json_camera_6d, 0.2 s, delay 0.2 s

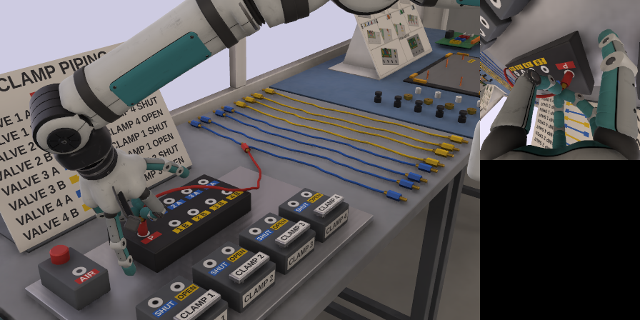R -157 87 884, 27 55 79, -87 -21 44, 1, tips 0 -9 133, 90 -29 145, 4 7 133, -6 6 133, -89 -29 145. Base. Camera 558, -1 -89 -45
{"arm": {"position": [-0.157, 0.087, 0.884], "rotation": [-0.411, 0.809, -0.421, -0.872, -0.213, 0.441], "gripper": 0.001, "thumb": [0.000, -0.009, 0.133], "index": [0.090, -0.029, 0.145], "middle": [0.004, 0.007, 0.133], "ring": [-0.006, 0.006, 0.133], "little": [-0.089, -0.029, 0.145]}, "base": [0.000, 0.000, 0.000]}

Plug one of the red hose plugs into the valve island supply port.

{"arm": {"position": [-0.157, 0.086, 0.883], "rotation": [-0.412, 0.808, -0.422, -0.871, -0.213, 0.442], "gripper": 0.018, "thumb": [0.000, -0.017, 0.133], "index": [0.111, -0.036, 0.130], "middle": [0.011, 0.014, 0.132], "ring": [-0.009, 0.014, 0.133], "little": [-0.111, -0.036, 0.131]}, "base": [0.000, 0.000, 0.000]}
